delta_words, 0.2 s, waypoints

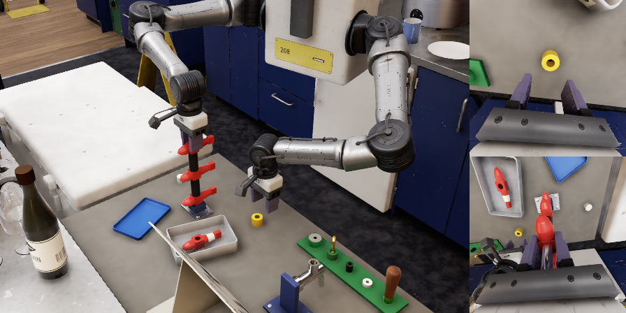R -133 769 1214, 0 100 0, -60 0 80, 26. L 65 938 1163, 0 100 0, -59 0 80, 54. Base. Camera 974, -1 56 83, 100 2 0

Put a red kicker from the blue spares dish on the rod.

R down 1 tipaway 0 open 23 L left 1 tipaway 0 B500500500
